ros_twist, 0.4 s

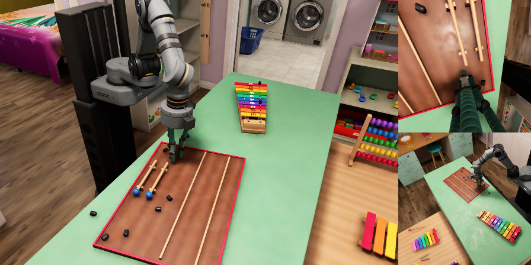R 468 -249 32, -5 -5 -100, -77 -63 7, 20. Base. Camera 877 -885 665, -36 73 -58, 89 46 2

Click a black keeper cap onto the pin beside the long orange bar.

twist: {linear: {x: -0.001, y: 0.001, z: -0.013}, angular: {x: 0.00, y: 0.00, z: 0.00}}
gripper: {position: 0.020}
cmd_vel: {linear: {x: 0.000, y: 0.000}, angular: {z: 0.000}}
